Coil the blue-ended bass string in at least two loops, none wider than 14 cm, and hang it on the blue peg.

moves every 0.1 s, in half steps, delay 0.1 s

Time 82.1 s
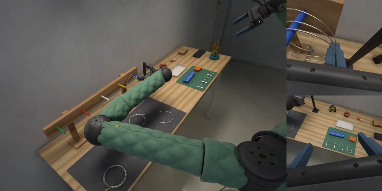C538 R630585502432566533522475594110e763629485 L488656492428544554560500580001e453629360

hold
hold
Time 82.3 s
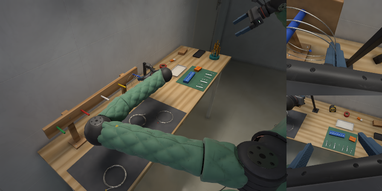C538 R630585502432566533522475594110e763629485 L488656492428544554560500580001e453629360

hold
L499498496502500500540
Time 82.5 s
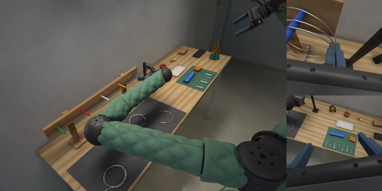C538 R630585502432566533522475594110e763629485 L488656492428544554560500580001e453629360

L499498496502500500540
L500498498500500500539
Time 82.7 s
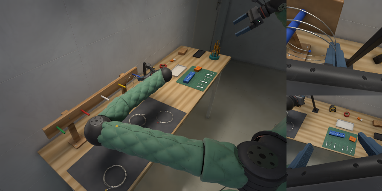C538 R630585502432566533522475594110e763629485 L488656492428544554560500580005e453629360

L500496498
hold
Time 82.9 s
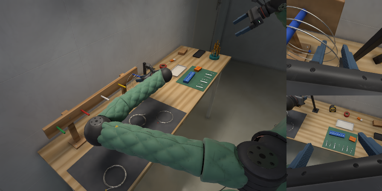C538 R630585502432566533522475594110e763629485 L488657492428544554560500580044e453629360

hold
L503498495
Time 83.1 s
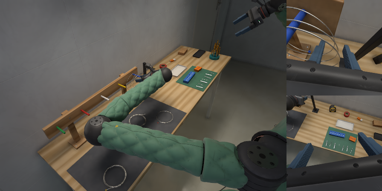C538 R630585502432566533522475594110e763629485 L488656492428544554560500580044e453629360

L515496486
L529492474
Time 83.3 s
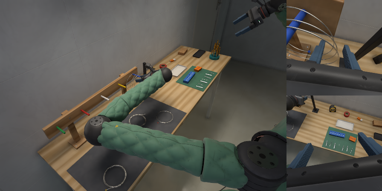C538 R630585502432566533522475594110e763629485 L488656492428544554560500580044e453629360

L541486465
L551482458500500498500e502494508
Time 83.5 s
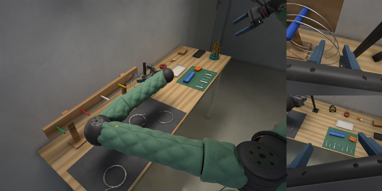C538 R630585502432566533522475594110e763629485 L491656490428544554560500580044e453629360

L557474457491500488500e503484514
L561466456482500478500e504484517
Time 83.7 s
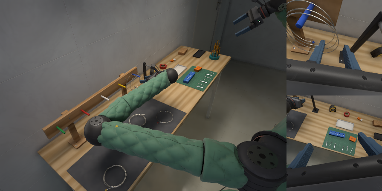C538 R630585502432566533522475594110e763629485 L497654485428544554560500580044e453628360

Re497500503 L563460453481500474500e507484519
L561462454481500474500e509486520
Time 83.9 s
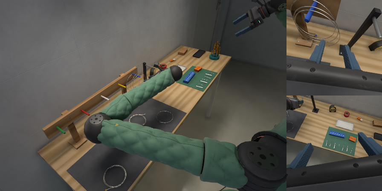C538 R630585502432566533522475594110e763629485 L503651481432553551560500580044e454626361

R499498496e491510506 L547470466485500481500e507488519
L532476478490500486500e508474515
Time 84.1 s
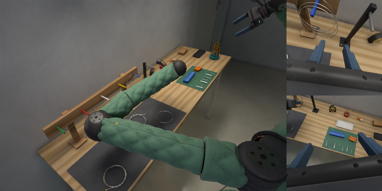C538 R630585502432566533522475594110e763629485 L510647476437562547560500580044e454624362

L516488488e504480507
hold
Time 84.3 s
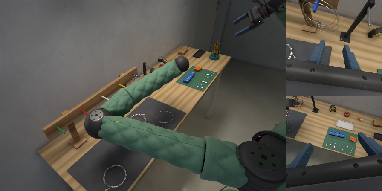C538 R630585502432566533521475594110e763630486 L513645474441567545560500580044e455621363

hold
hold
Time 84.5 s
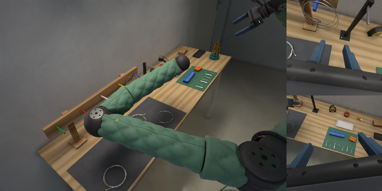C538 R630585502432566533521475594110e763629486 L514644473441568544560500580044e455620363

hold
hold
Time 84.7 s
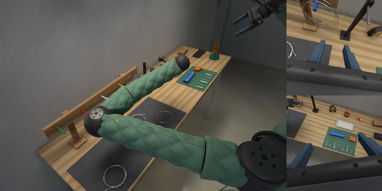C538 R630585502432566533522475594110e763629485 L514645473441568544560500580044e455620363

hold
L499498496
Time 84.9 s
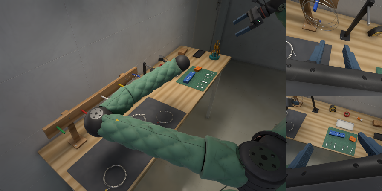C538 R630585502432566533522475594110e763629485 L514645473441568544560500580044e455620363

hold
hold
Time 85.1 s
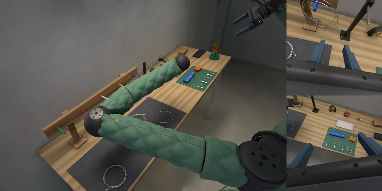C538 R630585502432566533522475594110e763629485 L514645473441568544560500580044e455620363

hold
hold
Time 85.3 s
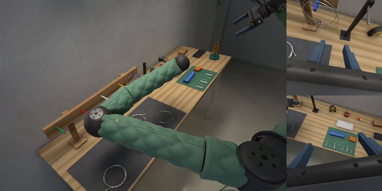C538 R630585502432566533522475594110e763629485 L514645473441568544560500580044e455620363

done
